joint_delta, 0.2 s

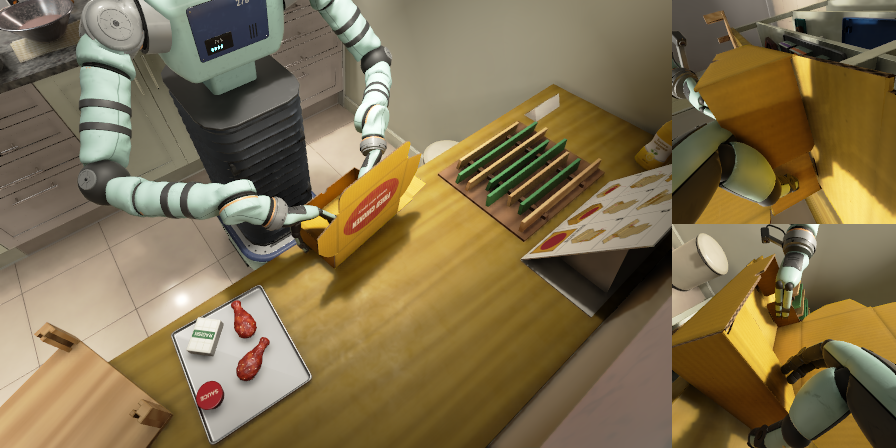R joints 48 43 -39 94 86 -52 -37, 578 -99 799, 44 12 -89, 12 98 19, 62, tips 12 3 104, 17 79 105, 4 76 105. L joints 30 34 -35 105 30 -37 -42, 565 100 774, 87 7 -49, -8 100 0, 0, tips 9 -33 103, 17 -42 105, 3 -42 105. Torso joints 187. Base. Camera 940 -304 1445, -47 33 -82, 60 80 -3

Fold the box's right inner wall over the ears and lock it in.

R504498496493504496484483t500511501i501489501m500492500 L502501496491500509495500t506477490i499518491m501506497 B500500500
